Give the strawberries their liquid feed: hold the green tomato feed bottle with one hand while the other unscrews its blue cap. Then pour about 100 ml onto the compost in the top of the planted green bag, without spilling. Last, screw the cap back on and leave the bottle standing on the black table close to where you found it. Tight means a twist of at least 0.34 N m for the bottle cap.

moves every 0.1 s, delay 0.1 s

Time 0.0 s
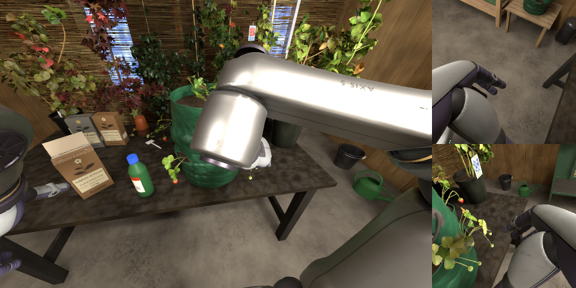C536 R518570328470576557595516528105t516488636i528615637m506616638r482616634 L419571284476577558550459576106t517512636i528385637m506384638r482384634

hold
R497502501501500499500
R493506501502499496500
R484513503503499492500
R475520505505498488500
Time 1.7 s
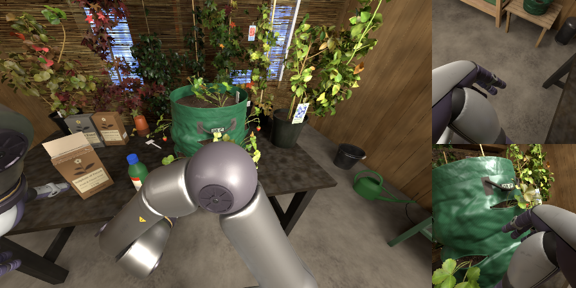C536 R465611341468542585577459549105t516488636i528615637m505616638r482616634 L419571284476577558550459576106t517512636i528385637m506384638r482384634

R465534513504487511500
R466534514502487514500
R468532515499487516500
R468532516497487518500
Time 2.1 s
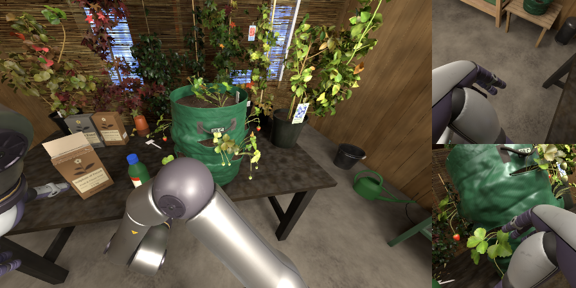C536 R450625347445530578573471563105t516488636i528615637m506620637r482616634 L419571284476577558550459576106t517512636i528385637m506384638r482384634

R468530518496488519500
R471528519495489519500m500492502
R475522517495491516500m500484504
R481516512495494512500i501506498m500480506
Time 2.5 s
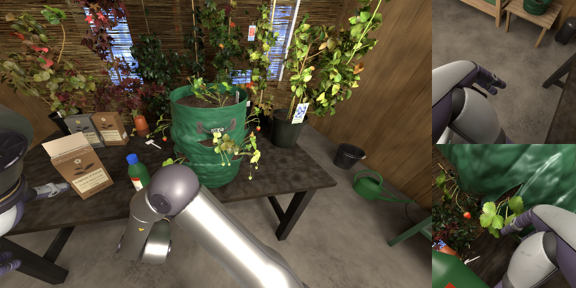C536 R438635352428518567567492574105t516488636i528612638m506623636r482616634 L419571284476577558550459576106t517512636i528385637m506384638r482384634

R491507508497497507500i500502499m500496501
Rm500502500
hold
hold
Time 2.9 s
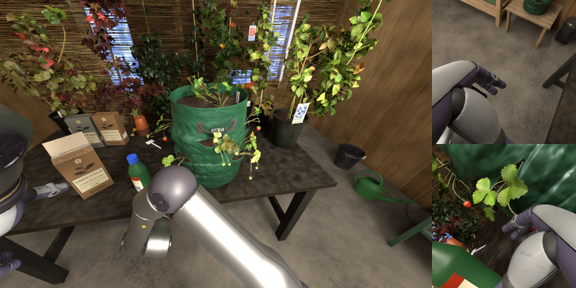C536 R435638355424514564564500577105t517488636i528615637m506614638r482616634 L419571284476577558550459576106t517512636i528385637m505384638r482384634

hold
R500500500
R499500500
R495498501
R490496502
R483494505
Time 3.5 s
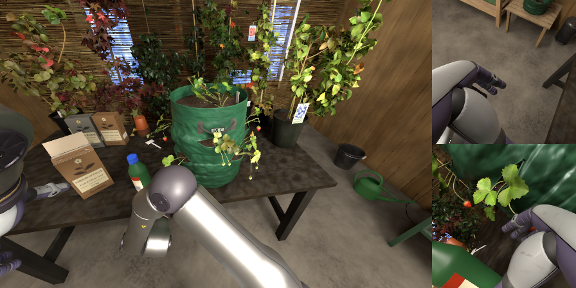C536 R434638355424514564564500577105t517488636i528615637m506615638r482616634 L419571284476578558550459576106t517512636i528385637m506384638r482384634

R477493508
R473495513
R472496516
R474498519
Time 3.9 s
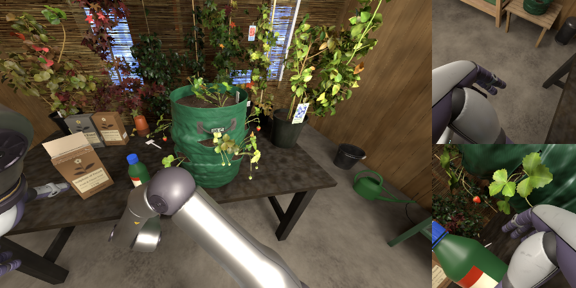C536 R423635360425514564565500576105t517488636i528615637m506615638r482616634 L419571284476577558550459576106t517512636i528385637m505384638r482384634

R476499520
R478501520500499501500
R481500516
R485500513
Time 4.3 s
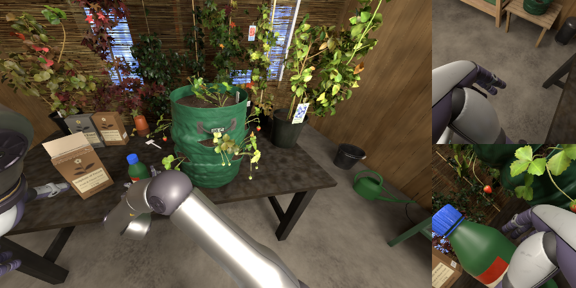C536 R414635367424514564565500576105t517488636i528615637m505615638r482616634 L419571284476577558550459576106t517512636i528385637m505384638r482384634

R488500510
R492500507
R495500504
hold
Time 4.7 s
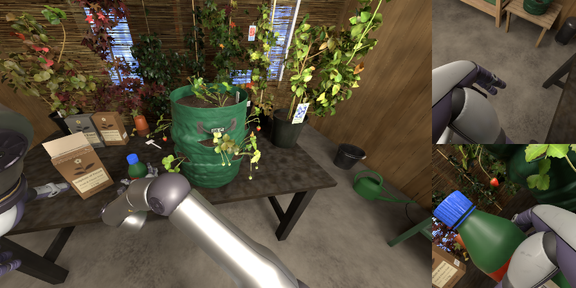C536 R408635371424514564564501576105t517488636i528615637m506615638r482616634 L419571284476577558550459576106t517512636i528385637m506384638r482384634

hold
Ri500498501
Rt500504501i499491501m500495500r500495500
Ri499492501
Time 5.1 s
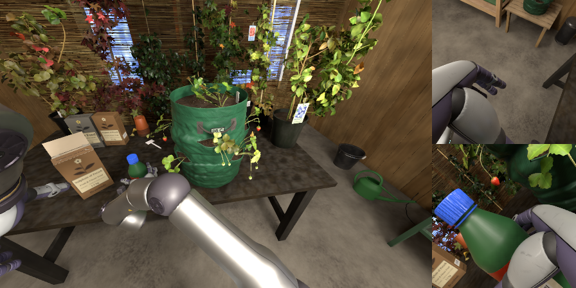C536 R408635372424514564564501577105t517488636i528614637m506615638r482616634 L419571284476578558550459576106t517512636i528385637m505384638r482384634

Rt500506501r500495500
Rt500506500i500496500m500496500r500495500
Rt500505500i500495500m500496500r500495500
Rt500504500m500496500r500495500
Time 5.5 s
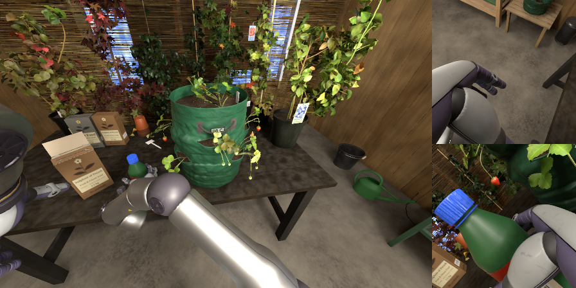C536 R408635372424514564564501577093t517496637i527604638m505609638r483608634 L419571284476578558550459576106t517512636i528385637m506384638r482384634

Rt500505500i500496500m500496500r500495500
Rt500505500i500495500m500496500r500495500
Rt500505500m500496500r500495500
Rt500505500i500495500m500495500r500495500
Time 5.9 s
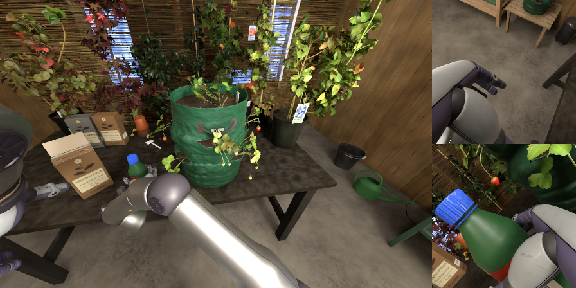C536 R408635372424514564564501577083t517502637i527599638m505604638r484602634 L419571284476578558550459576106t517512636i528385637m506384638r482384634

Rt500505500i500495500m500495500r500495500
Rt500505500i500495500m500495500r500495500
Rt500505500i500501500m500495500r500495500
Rt500504500i500502500m500495500r500495500
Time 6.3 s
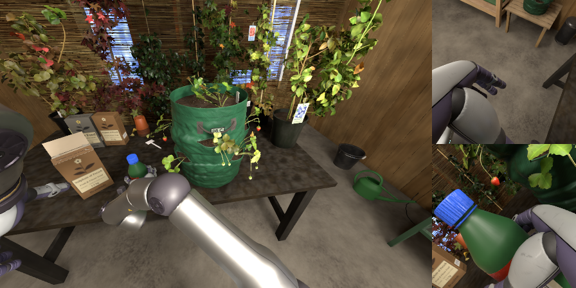C536 R408635372424514564564501577072t517508637i526595638m505598638r484596634 L419571284476578558550459576106t517512636i528385637m505384638r482384634

Rt500504500m500495500r500495500
Rt500504500m500495500r500501500
Rt500504500m500495500r500501500
Rt500504500m500495500
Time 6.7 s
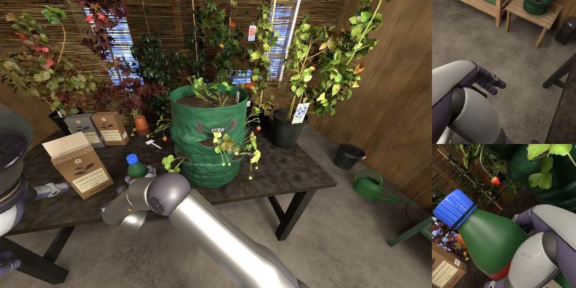C536 R408635372424514564564500577065t517512637i527597638m505592638r484595634 L419571284476578558550459576106t517512636i528385637m505384638r482384634

Rt500504500m500495500
Rt500504500m500499500
Rt500507499i500495500m500497499r500499500
Rt501521497i499487500m500493498r500497500
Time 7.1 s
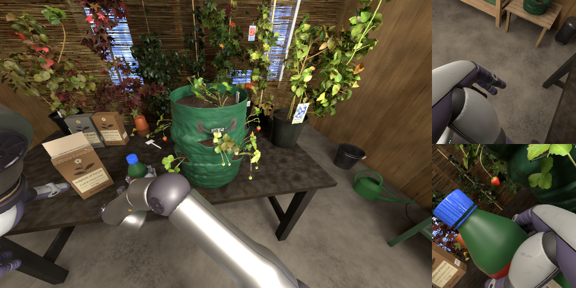C536 R408635372424514564564500577061t517515637i527596638m506590638r484595634 L419571284476578558550459576106t517512636i528385637m506384638r482384634

Rt502534492i498479498m500487497r500495500
Rt502534492i499481498m500486497r500494500
R500500500t502536490i498480497m500484496r500494499
Rr500494499
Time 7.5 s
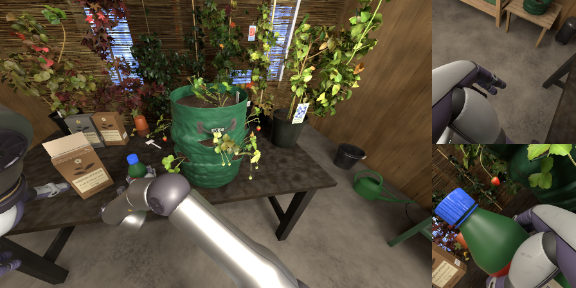C536 R408635372424514564564500577054t517519636i526590638m505588638r484593634 L419571284476578558550459576106t517512636i528385637m505384638r482384634

hold
Ri499482498r500494500
hold
R500496500
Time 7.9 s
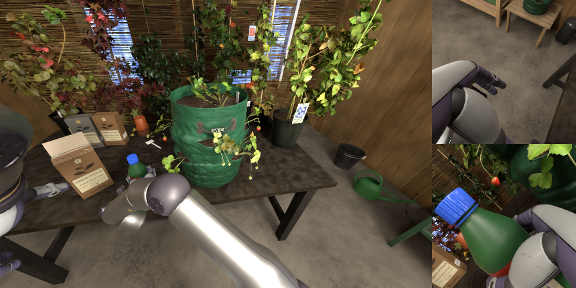C536 R408635372424514564564500577053t517519636i526590637m505588637r484593634 L419571284476578558550459576106t517512636i528385637m505384638r482384634

R500490500
R500484500
R500483500
R500487500
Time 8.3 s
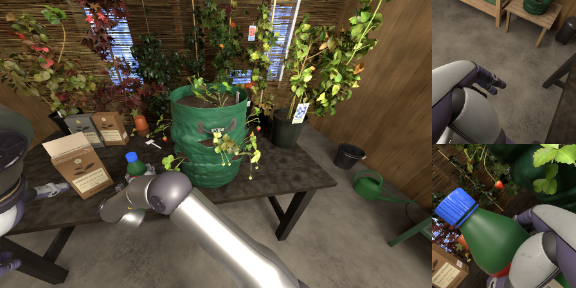C536 R408630372424514564564501576053t517519636i526590637m506588638r484593634 L419571284476578558550459576106t517512636i528385637m505384638r482384634

hold
hold
Li500501500r500501500
R500499497500497499500 Lt500494501i499506501m500506500r501506500
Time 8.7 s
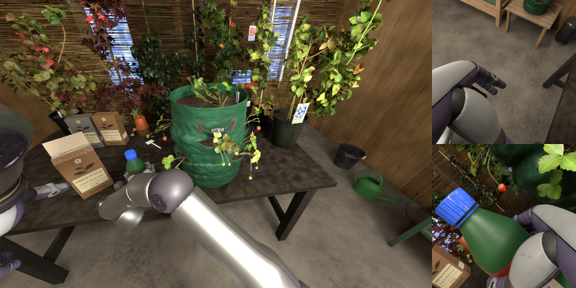C536 R408628372424514564564501577053t517519636i526590637m505588638r484593634 L419571284476578558550459576106t517512636i528385637m505384638r482384634

R500500493500493499500 Lt500489501i499511501m500512500r501512500
R500500487500488499500 Lt500488501i499513500m500512500r501512500
R500501482500483499500 Lt500488500i499511500m500512500r501512500
R499502478500479499500 Lt500489500i499510500m500512500r501512500
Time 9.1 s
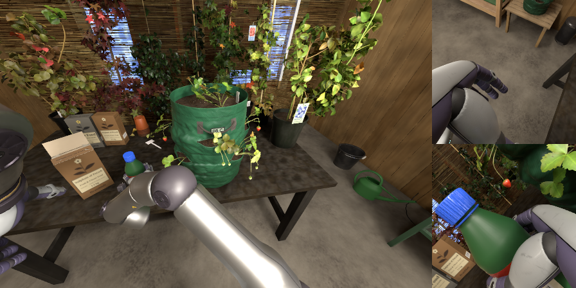C536 R407629366415514550550499586053t517519636i526590637m506588638r484593634 L419571284476578558550459576084t517499637i527399638m506398638r484398634

R499502477500478499500 Lt500489500i499512500m500512500r501512500
R499501477500478500500 Lt500489500i499511500m500511500r501511500
R499501477500478500500 Lt500492500i500503500m500502500r500504500
R498502478499479500500 Lt500501500i500501500m500501500r500501500
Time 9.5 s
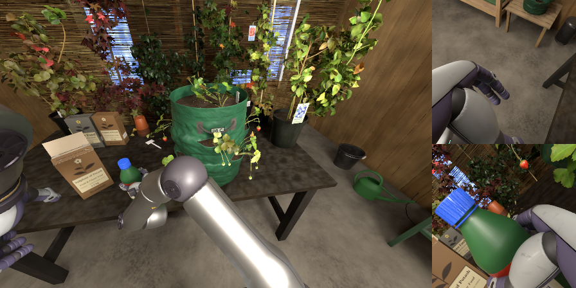C536 R406630356404514523523499597053t517519636i526590637m505588638r484593634 L419571284476578558550459576060t517487637i526411638m506410638r485410634

R498501479499479500500 Lt500498500i500502500m500502500r500502500
R498500480500479500500 Lt500491499i499508499m500505499r500502500
R499500481500480500500 Lt500499500i500502500m500502500
R499500481500480499500 Lt500494500i500503500m500503500
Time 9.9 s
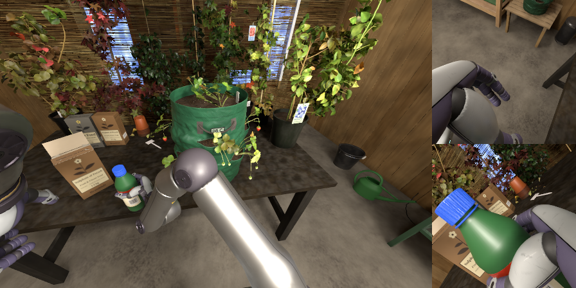C536 R405630346401514492492499600053t517519636i526590637m505588638r484593634 L419571284476577558550459576051t517482637i526415638m506413638r485412634

R499499482500481500500 Lt500503500i500497500m500500501
R500498483501481500500 Lt500502500
R501500482501481500500 Li500498500m500499500
R502500482500482500500
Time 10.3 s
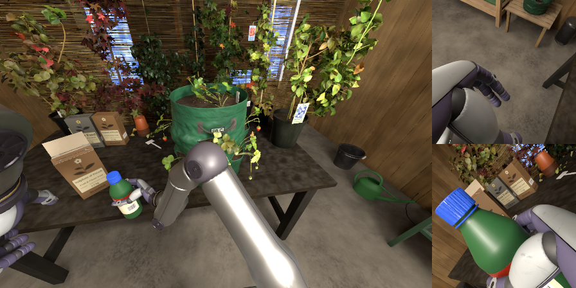C536 R405630335409515461461499592053t517519636i526590637m506588638r484593634 L419571284476577558550459576054t517484637i526413638m505413638r485412634

R502500481500481500500
R503499481500481500500
R503500480500480500500
R503500480500480500500
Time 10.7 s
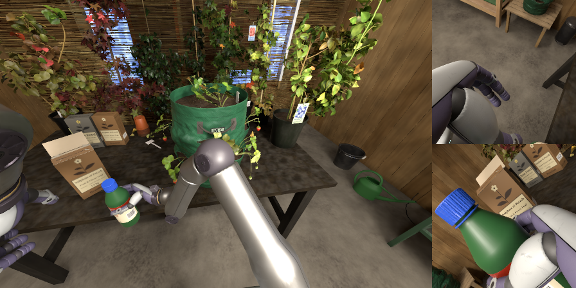C536 R407631326422515440439500579053t517519636i526590637m506588638r484593634 L419571284476577558550459576055t517484637i526413638m505413638r485412634

R503500480500480501500
R503500479501480501500
R503501478501480500500
R503500479500481500500t504535491i499482498m500485497r500494499
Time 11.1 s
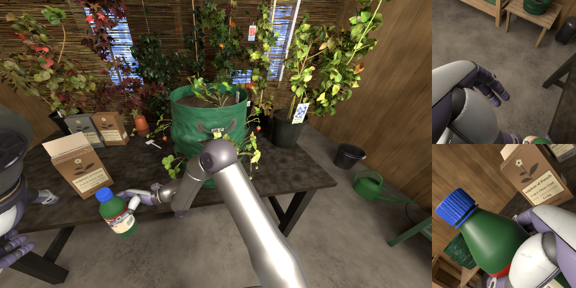C536 R410632314446515417416500554053t517519636i526590637m505588638r484593634 L419571284476577558550459576055t517484637i526413638m506413638r485412634

R503500482500483501500
R502501487500487501500
R501500493501492500500
R500499497501496500500
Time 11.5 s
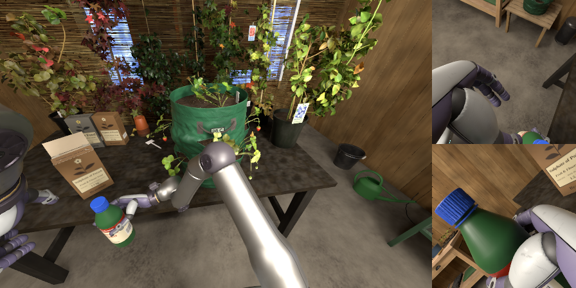C536 R412632307464515408407500537053t517519636i526590637m505588638r484593633 L419571284476577558550459576055t517484637i526413638m506413638r485412634

hold
hold
R498498503
hold
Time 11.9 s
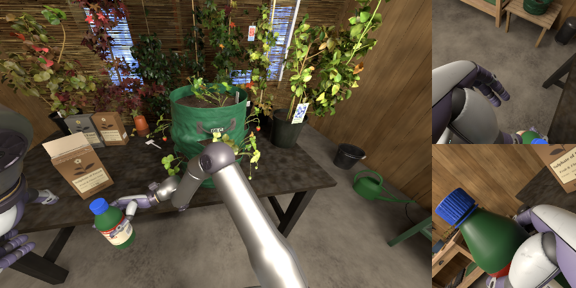C536 R412633306465515407406500535053t517519636i526590637m505588638r484593633 L419571284476577558550459576055t517484637i526413638m506413638r485412634

hold
R499498502
L499501501
hold
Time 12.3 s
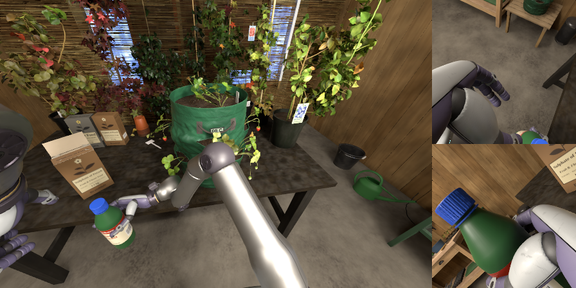C536 R412633307465515407406500535053t517519636i526590637m506588638r484593633 L419571284476577558550459576055t517484637i526413638m506413638r485412634

L499500501
hold
hold
hold
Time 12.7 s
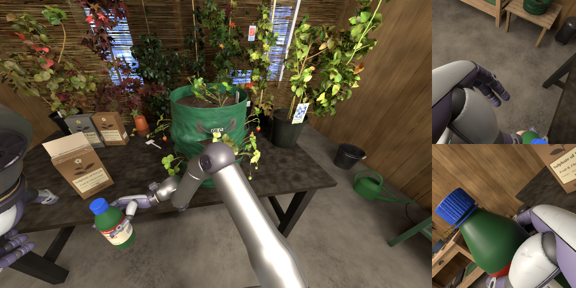C536 R412633307465515407406500535053t517519636i526590637m505588638r484593633 L419571284476577558550459576055t517484637i526413638m505413638r485412634

L498500503
L496500507502501501500
L493501511503503502500
L491500514504504503500
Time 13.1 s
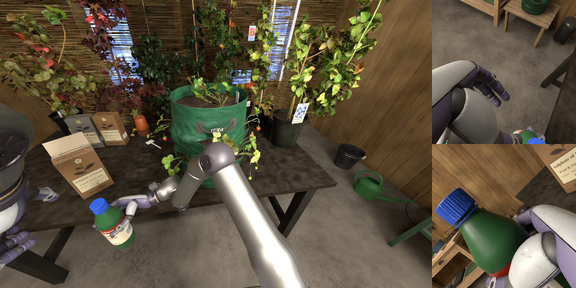C536 R412633306465515407406500535053t517519636i526590637m506588638r484593633 L418571286476576560552458574055t517484637i526413638m506413638r485412634

L488499519505505505500
L485499523507506506500
L482498526507507507500
L480496528508509508500
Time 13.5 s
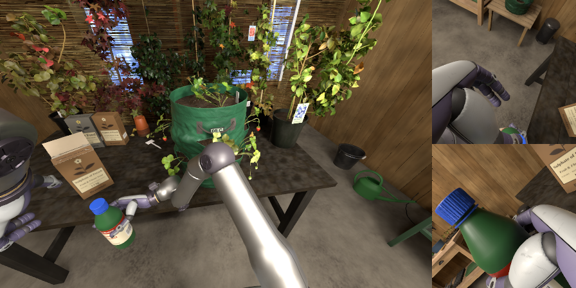C536 R412633306465515407406500535053t517519636i526590637m506588638r484593633 L412570295475569568561456567055t517484637i526413638m506413638r485412634

L479494531508511510500
Rt502535491i500483498r500494500 L477492533508512512500
L476490535508513513500
L476488535508515515500
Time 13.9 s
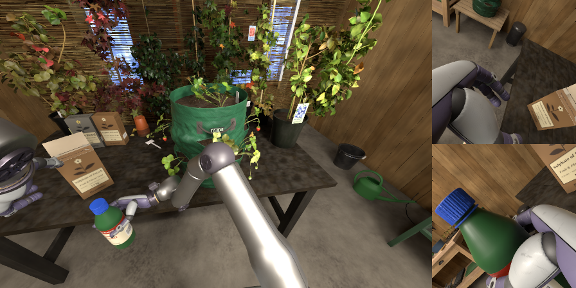C536 R412633306465515407406500535053t517519636i526590637m506588638r484593634 L403567309478557579577460550055t517484637i526413638m506413638r485412634

L478487535507516517500
L480486534506518519500
L482486534505519521500
L486487532504521522500
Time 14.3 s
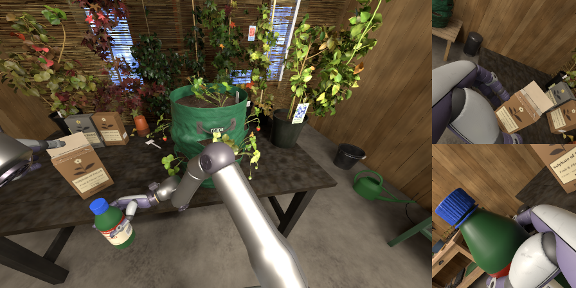C536 R412633306465515407406500535053t517519636i526590637m506588638r484593634 L394561324486545588594479525055t517484637i526413638m505413638r485412634

L491489530502522524500
L495492526501523525500
L500496523499524525500
Ri500483498r500494499 L505501520497526527500
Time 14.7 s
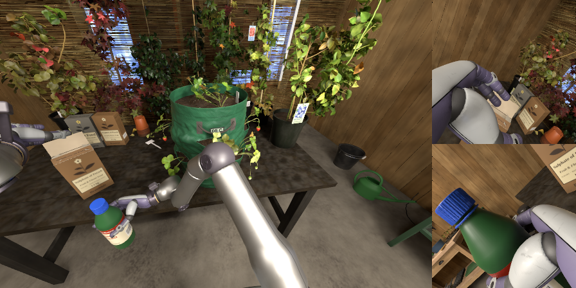C536 R412633306465515407406500535053t517519636i526590637m505588638r484593634 L392556338504542591597519488055t517484637i526413638m505413638r485412634

Ri500483498r500494499 L511505517496528528500
Ri500483498r500494499 L516509514496528527500
Ri500483498r500494500 L522512511495529527500
Ri500483498r500494500 L527515508495531527500
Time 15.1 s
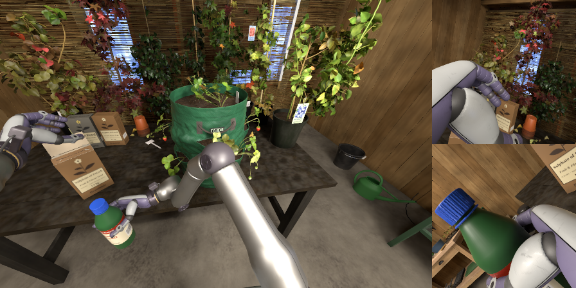C536 R412633307465515407406500535053t517519636i526590637m506588638r484593633 L399561344521553582568552449055t517484637i526413638m506413638r485412634

Ri500483498r500494500 L530514505496532527500
Ri500483498r499494499 L532515503496534527500
Ri500483498r499494499 L533516500496534527500
Ri500483498r499494499 L532517497497535526500
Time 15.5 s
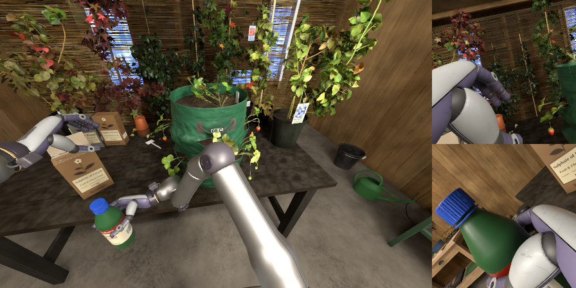C536 R412633307465515407406500535053t517519636i526590637m505588638r484593633 L413568344532569564512564424055t517484637i526413638m505413638r485412634

Ri500483498m500485496r499494500 L530517494498535525500
Ri500483498r499494500 L526519491498535524500
Ri500483498r499494500 L520518488498533523500
Ri500483498r499494500 L514519485497532522500
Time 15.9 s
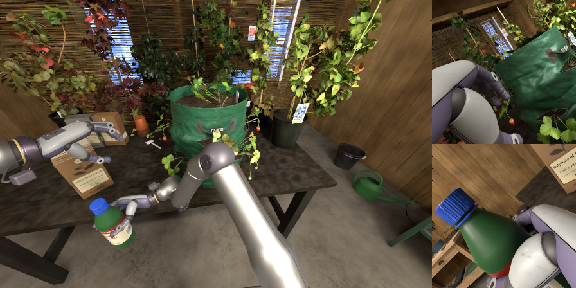C536 R412633307465515407406500535053t517519636i526590637m505588638r484593634 L425576339532584545451555432055t517484637i526413638m505413638r485412634

Ri500483498r499494499 L509519483496531520500
Ri500483498r499494499 L503519482496529518500
Ri500483498r499494499 L498517481495528516500
Ri500483498r499494500 L495515480494526515500
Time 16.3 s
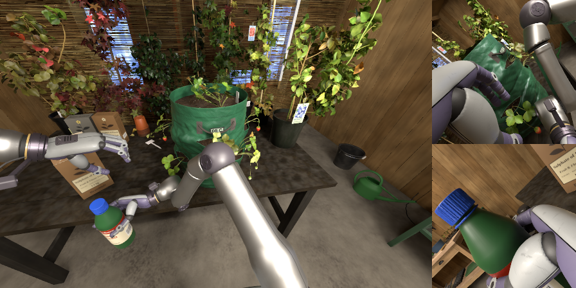C536 R412633306465515407406500535053t517519636i526590637m506588638r484593633 L426584331524593530417535456055t517484637i526413638m506413638r485412634

Ri500483498r499494500 L492513481494524514500
Ri500483498r499494500 L490510482494521512500
Ri500483498r499494500 L489508483494519510500
Ri500483498r499494500 L489506485494517508500
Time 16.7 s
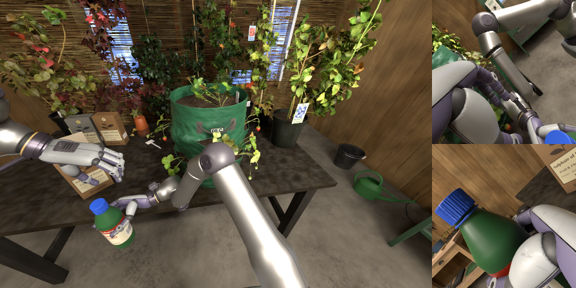C536 R412633306465515407406500535053t517519636i526590637m506588638r484593634 L421590321511598513402513488055t517484637i526413638m506413638r485412634

Ri500483498r499494499 L489504487494515507500
Ri500483498r499494499 L489503488494512507500
Ri500483498r499494499 L490502490495510506500
Ri500483498r499494500 L492501492496508504500
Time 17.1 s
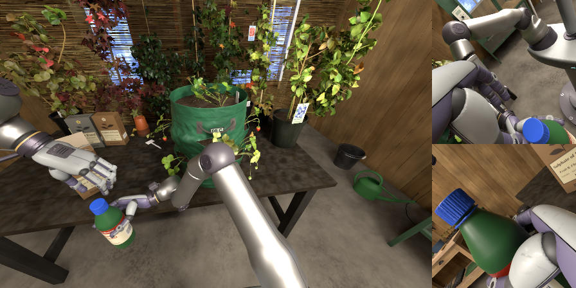C536 R412633306465515407406500535053t517519636i526590637m505588638r484593633 L417591316504600505400503505055t517484637i526413638m506413638r485412634

Ri500483498r499494500 L494501494496506503500
Ri500483498r499494500 L496500496497504502500
Ri500483498r499494500
Ri500483498r499494500 L499500500
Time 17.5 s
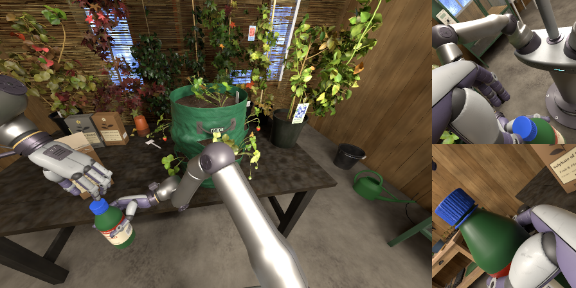C536 R412633306465515407406500535053t517519636i526590637m506588638r484593634 L414591313500600500401500513055t517484637i526413638m505413638r485412634

Ri500483498r499494499
Ri500483498r499494499
Ri500483498r499494499
Ri500483498r499494500 L500501501500501500500
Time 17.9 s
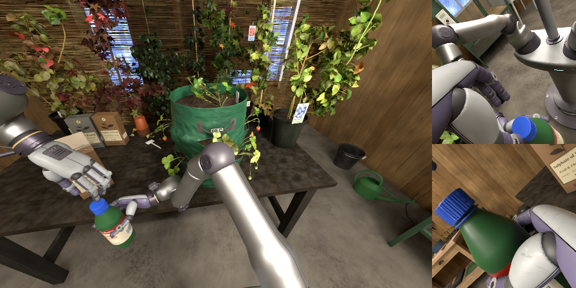C536 R412633306465515407406500535053t517519636i526590637m505588638r484593633 L414591313500600500401500513055t517484637i526413638m506413638r485412634

Ri500483498r499494500 L499504501
Ri500483498r499494500 L499508501
Ri500483498r499494500 L498514502499500500500
Ri500483498r499494499 L498518502
